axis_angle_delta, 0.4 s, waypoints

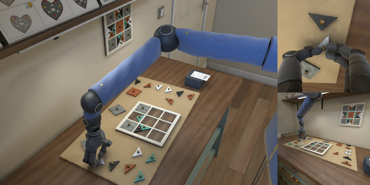R 875 40 22, 0 -1 -100, 21 98 -1, 10, tips 0 -17 158, 15 15 160, -15 16 160. Base. Camera 444 764 1004, 24 -77 -58, -96 -29 -1

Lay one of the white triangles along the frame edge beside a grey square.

position: 0.0 0.0 -0.3; rotation: -0.25 -0.88 0.41 0.1; gripper: 0.4; thumb: 0.0 -0.1 0.0; index: 0.0 -0.4 0.0; middle: 0.0 -0.8 0.0
base: 0.0 0.0 0.0
